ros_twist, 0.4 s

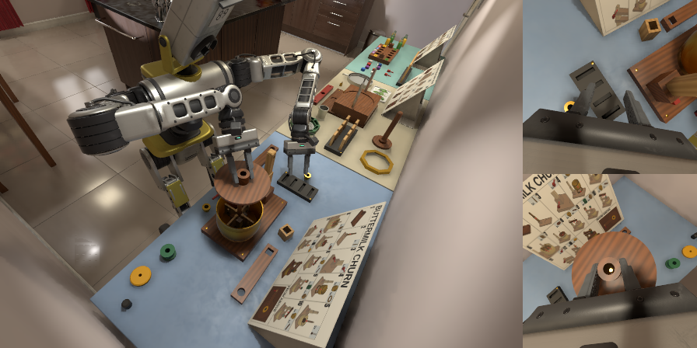R 432 -81 1064, 59 -18 -78, -30 -95 -1, 34. L 431 213 884, 43 -28 -86, -53 -84 0, 52. Base. Camera 749 -394 1581, -42 52 -74, 68 72 12

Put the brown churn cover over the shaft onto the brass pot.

right_twist: {linear: {x: 0.000, y: 0.001, z: -0.111}, angular: {x: 0.00, y: 0.00, z: 0.00}}
right_gripper: {position: 0.001}
left_twist: {linear: {x: 0.000, y: 0.000, z: 0.000}, angular: {x: 0.00, y: 0.00, z: 0.00}}
left_gripper: {position: 0.052}
cmd_vel: {linear: {x: 0.000, y: 0.000}, angular: {z: 0.000}}
